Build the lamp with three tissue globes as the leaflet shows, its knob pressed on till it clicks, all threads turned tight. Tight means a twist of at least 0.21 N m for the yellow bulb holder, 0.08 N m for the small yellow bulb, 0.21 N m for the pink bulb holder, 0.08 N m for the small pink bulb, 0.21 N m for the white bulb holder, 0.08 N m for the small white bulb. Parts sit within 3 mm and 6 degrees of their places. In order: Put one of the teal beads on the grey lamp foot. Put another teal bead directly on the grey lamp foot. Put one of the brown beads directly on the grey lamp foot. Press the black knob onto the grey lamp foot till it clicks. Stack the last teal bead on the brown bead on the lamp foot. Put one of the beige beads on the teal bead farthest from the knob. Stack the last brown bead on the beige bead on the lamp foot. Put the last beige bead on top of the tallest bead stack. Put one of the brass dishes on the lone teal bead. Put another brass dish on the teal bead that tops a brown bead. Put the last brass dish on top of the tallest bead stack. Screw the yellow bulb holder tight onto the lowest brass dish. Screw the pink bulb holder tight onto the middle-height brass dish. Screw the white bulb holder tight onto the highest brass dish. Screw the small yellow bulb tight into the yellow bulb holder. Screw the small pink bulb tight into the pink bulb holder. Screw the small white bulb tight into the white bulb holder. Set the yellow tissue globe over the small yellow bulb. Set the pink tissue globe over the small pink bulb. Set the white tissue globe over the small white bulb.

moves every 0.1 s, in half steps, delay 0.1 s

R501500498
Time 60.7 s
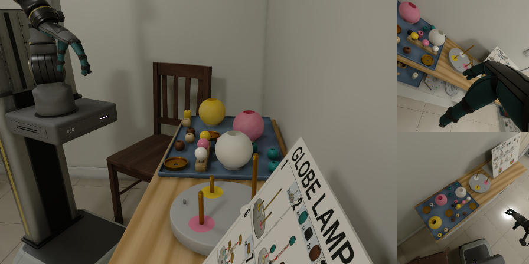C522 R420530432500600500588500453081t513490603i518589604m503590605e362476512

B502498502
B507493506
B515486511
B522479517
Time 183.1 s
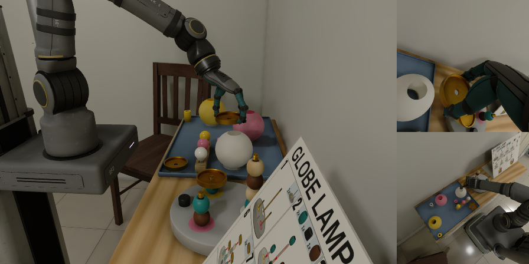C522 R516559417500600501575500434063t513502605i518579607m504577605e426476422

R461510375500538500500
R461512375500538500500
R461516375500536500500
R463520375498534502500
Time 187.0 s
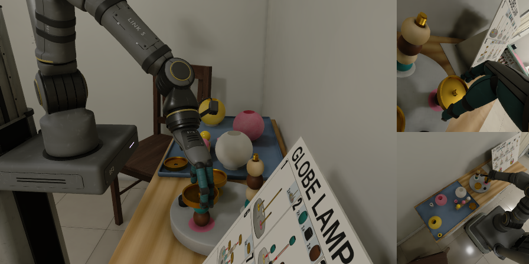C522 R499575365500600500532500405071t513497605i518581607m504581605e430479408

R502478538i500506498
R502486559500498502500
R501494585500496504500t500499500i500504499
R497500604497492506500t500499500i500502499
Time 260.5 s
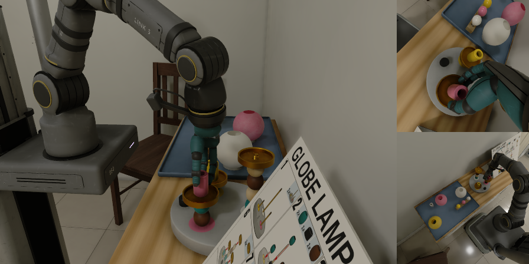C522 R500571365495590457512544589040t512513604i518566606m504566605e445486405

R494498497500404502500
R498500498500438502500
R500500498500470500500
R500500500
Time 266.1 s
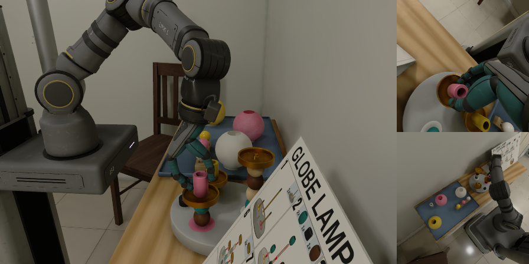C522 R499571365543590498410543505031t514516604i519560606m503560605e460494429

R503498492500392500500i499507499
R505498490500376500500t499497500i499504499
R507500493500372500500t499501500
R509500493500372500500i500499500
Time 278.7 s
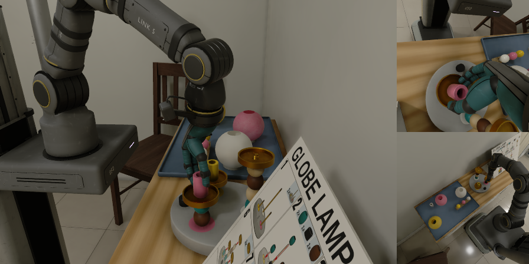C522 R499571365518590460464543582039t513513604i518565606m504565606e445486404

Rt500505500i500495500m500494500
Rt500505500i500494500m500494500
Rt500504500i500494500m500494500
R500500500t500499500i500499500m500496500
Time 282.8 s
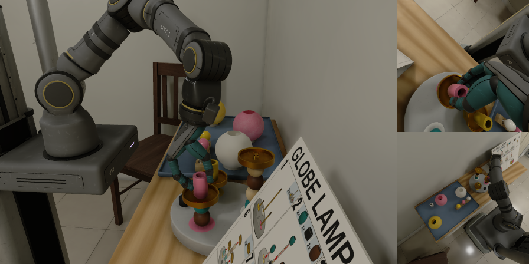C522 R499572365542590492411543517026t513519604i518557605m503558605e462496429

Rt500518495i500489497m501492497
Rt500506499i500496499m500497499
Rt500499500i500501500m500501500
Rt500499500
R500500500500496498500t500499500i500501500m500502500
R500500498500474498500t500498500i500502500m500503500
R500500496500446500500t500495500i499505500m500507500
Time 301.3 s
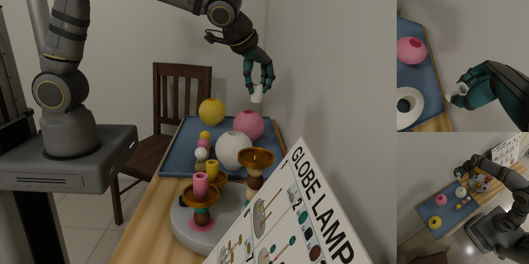C522 R534544422500600500584500555020t513524604i519556605m504556605e439480419

R479498375500464500500
R482500373500466500500
R482504373500468502500
R481508377498470502500
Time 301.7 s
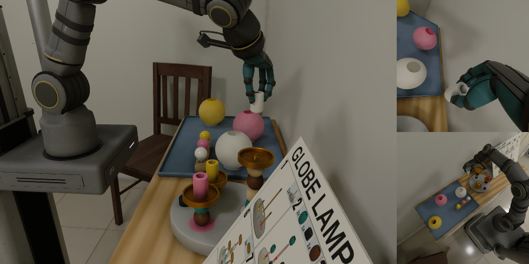C522 R531543403501600500572499570020t513524604i519556605m504556605e444483414

R481514381500472500500
R481518395500476500500
R485522414500482500500
R491526439500488500500
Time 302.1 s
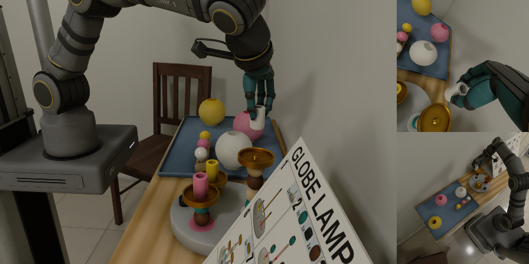C522 R527546380500600500557500582020t513524604i519556605m504556605e452492401

R494534463500492500500
R498532482
hold
hold
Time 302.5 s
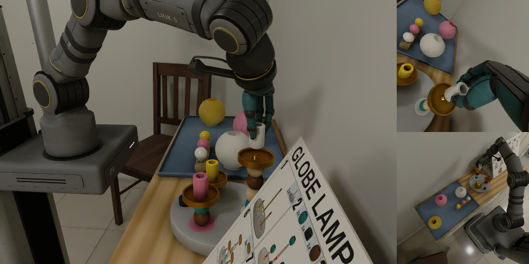C522 R526551373500600500553500585020t513524604i519556605m504556605e454495398

hold
R500500500
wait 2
Rt504523491m500490496
R500500500
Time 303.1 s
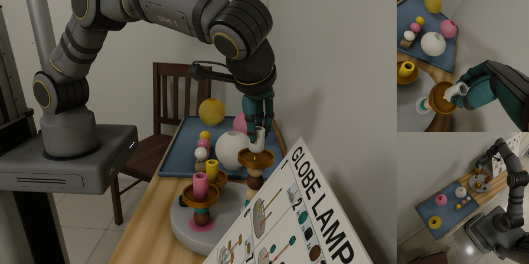C522 R526552373500600500553500585020t513524604i519556605m504556605e454495398

hold
hold
R500502500
R502504500502498498500
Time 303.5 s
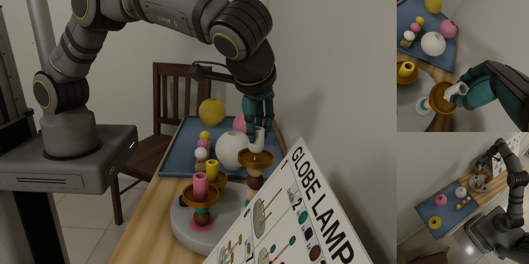C522 R526552373500600500553500585020t514524604i518556605m503555605e454495398

R502506500
R500506498502500498500
R500508500t501523492i498483494
R500510500
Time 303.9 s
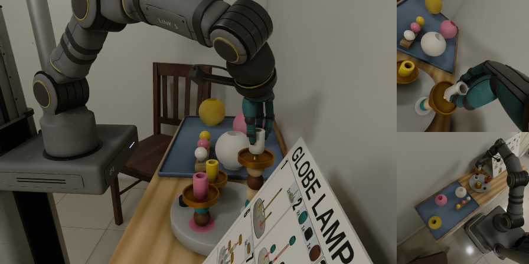C522 R526553373501600501552498585020t515524604i518556605m503555605e454496397

R500512500
R500512500
hold
R500504500502502500500
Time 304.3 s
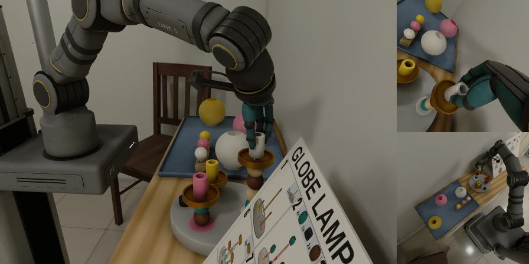C522 R526555373501600501553498585020t514523605i517556605m503554605e454496397

R500504500502518500500
R500502500500538500500
R500502500500562500500
R500502500500582500500t501524491i500484495m501492497
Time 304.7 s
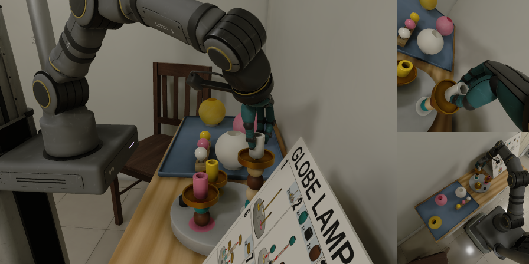C522 R526555373502600501564498577020t514523605i517556605m503554605e451492400

R500502500500592500500
R500502500500596500500
R500502500500596500500
R500502500500596500500
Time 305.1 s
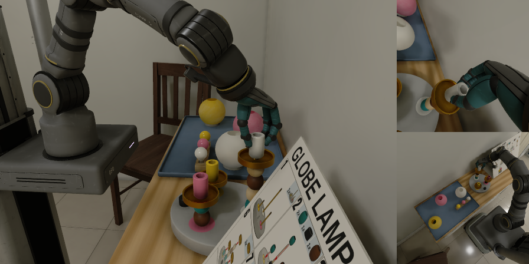C522 R526555373502600501592498538020t513523604i517556605m504555605e444485407

R500502500500596500500
R498504500500596500500
R500504500500596500500
R500504500500596500500e516502572
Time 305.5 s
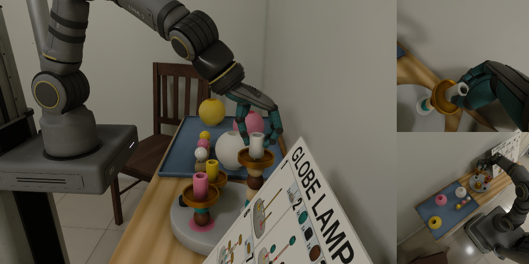C522 R526555373502600500598498480020t512523604i518556605m504555605e438480416

R500504500500596500500
R500504500498596500500
R500502500498598502500
R500502500496596502500
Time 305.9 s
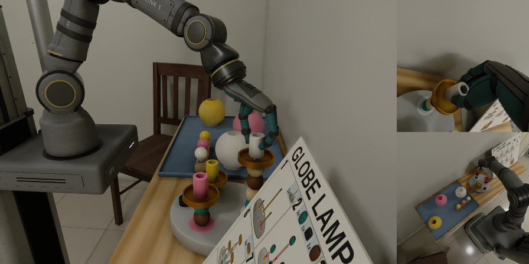C522 R526555373502600499565498424020t512524604i518556605m504556605e445483433

R500502500498590502500
R500502500498578502500
R500502500498550502500
R500502500498524502500
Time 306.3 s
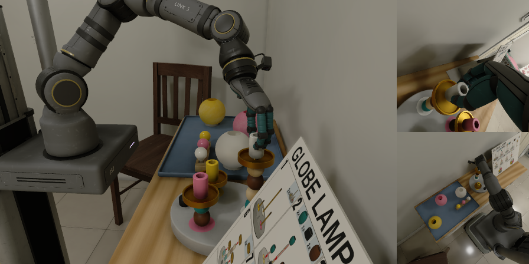C522 R526555373501600498518498402020t512524604i518556605m504556605e455493443

R498502500500508500500
hold
hold
Rt502517495i499488496m500493497
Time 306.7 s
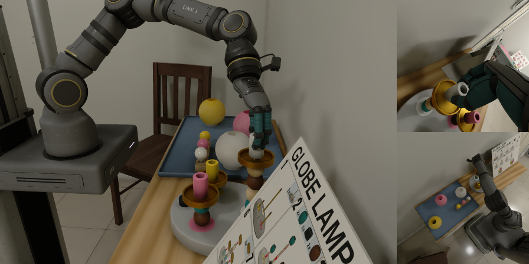C522 R526555373501600497512497401020t512524604i518556605m504556605e456494443

Rt501506499i500496499m500497499
Rt500499500i500501500m500501500
R500502500502496502500t500499500i500501500m500501500
R500502500506478503500t500499500i500502500m500502500
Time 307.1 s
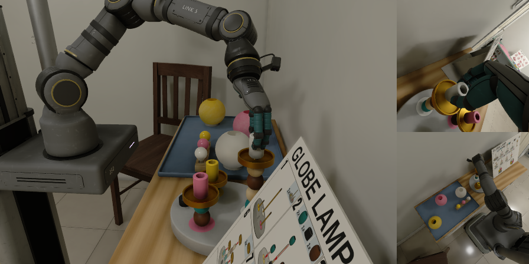C522 R526555373501600497512497401023t512522605i518558605m503557605e456494443

R500502498510454505500t500498500i500502500m500502500
R500504498517426508500t500494500i500505500m500506500
R502502496521404510500t500491500i500508500m500509500
R504498496521392514500t501493500i500505500m500507500
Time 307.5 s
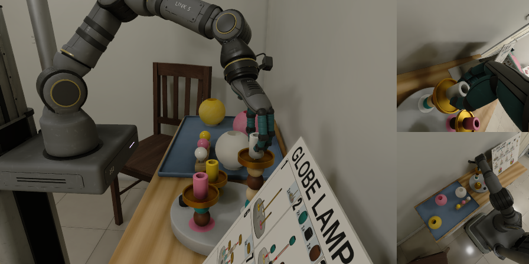C522 R526556374497600505542506409031t512518605i518562605m503561605e450486433

R504496496518386516500m500503500
R506496499516386520500
R506498501514384522500m500499500
R508500503509384525500
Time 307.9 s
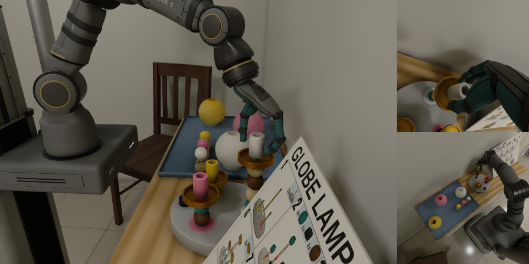C522 R526556373482598508584519450041t513513605i518566605m503566605e447484421

R506502505507384527500
R504502504501386528500e551546461
R501502506497386526500
R499502506494386517500
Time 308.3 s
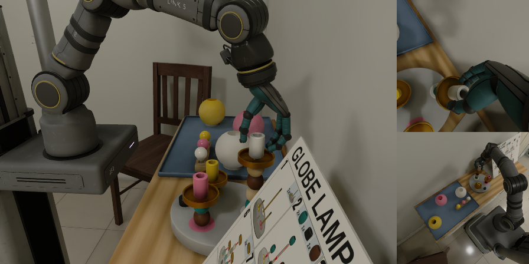C522 R526556374465594492592535516041t513513605i518566605m503566605e454490412

R495502506495386510500
R494500503498386504500
R492500503498386502500
R492500501500386502500
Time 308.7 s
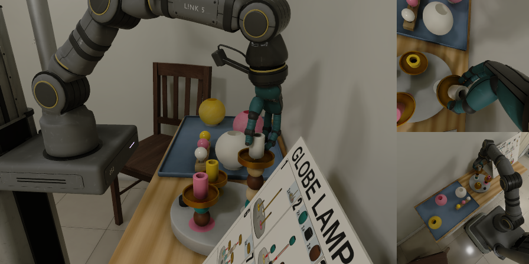C522 R526556374476590464550543575041t513513605i518566605m503566605e459495407

R492500499500386502500
R492500499500386502500
R494498497500388500500
R494500497500396500500
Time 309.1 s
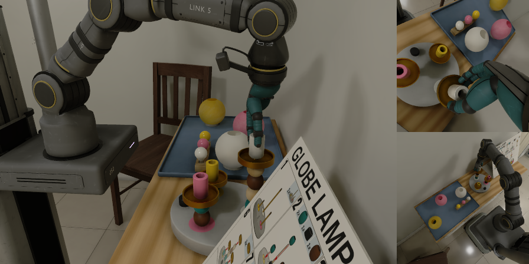C522 R526556374501590456497544590041t513513605i518566605m503566605e459496405

R494500495500410500500
R496500498500442500500
R498498498500472500500
hold
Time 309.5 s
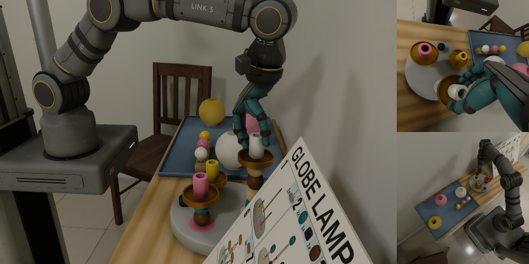C522 R525556373525590464448544574041t513513605i518566605m503566605e459496405

hold
hold
R502498500t500505500i500495500m500495500
hold
R502498500t500505500i500495500m500495500
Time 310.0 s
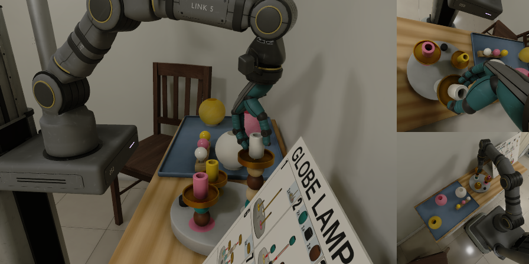C522 R526556373526590465447544573036t513515605i518563606m503563605e459496405

Rt500505500i500494500m500495500
Ri500494500m500495500
Rt500499500i500499500m500495500
Rt500502499i500497499m500499499
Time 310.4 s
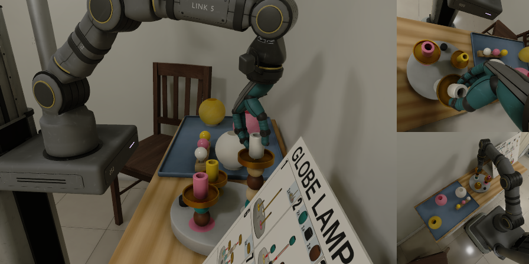C522 R526556374526590465447544573029t513517605i518559606m503558606e459496405

Rt500511498i499492498m500497499
Rt501521494i499486496m500494497
R500498500500504500500t502525492i499483495m500491497
R502498500500524500500
R504498502500552500500
R506498503498586500500
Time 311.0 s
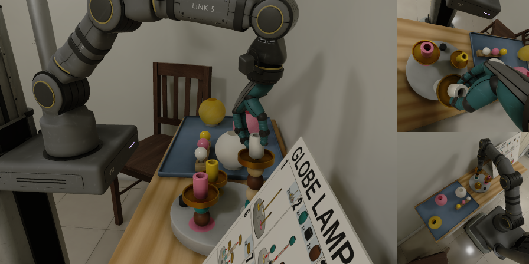C522 R526556373522590463453543577025t513520604i518558605m503558605e460497404

R508498501498610500500i499483495e503498510
R510498501498624498500e500494514
R510500499498630498500
R508500497498632498500
